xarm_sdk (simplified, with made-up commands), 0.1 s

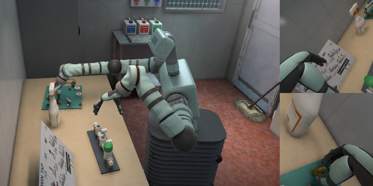R 762 -131 45, 0 0 -100, 79 61 0, 24, tips 12 21 104, 20 57 105, 5 58 105. L 406 365 329, -1 0 -100, -100 0 1, 81, tips 13 10 103, 18 -89 104, 3 -90 105. Base. Camera 347 1303 973, -5 -86 -50, -100 1 8
right.set_servo_cartesian([761.6, -130.8, 44.9, -179.8, -0.2, 127.4])
right.set_gripper_position(256)
right.move_thumb(12.5, 20.7, 104.0)
right.move_index(19.7, 57.2, 105.4)
right.move_middle(5.3, 58.0, 105.1)
left.set_servo_cartesian([406.1, 364.9, 329.4, 179.6, -0.1, -89.8])
left.set_gripper_position(850)
left.move_thumb(12.7, 10.3, 103.3)
left.move_index(17.8, -89.0, 104.3)
left.move_middle(3.5, -89.5, 105.2)
base.move(0.0, 0.0, 0.0)

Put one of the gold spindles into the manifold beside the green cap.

right.set_servo_cartesian([761.6, -131.0, 45.4, -179.9, -0.2, 127.5])
right.set_gripper_position(191)
right.move_thumb(12.5, 24.7, 104.0)
right.move_index(19.7, 52.2, 105.4)
right.move_middle(5.2, 53.0, 105.1)
left.set_servo_cartesian([406.0, 364.9, 329.4, 179.6, -0.1, -89.8])
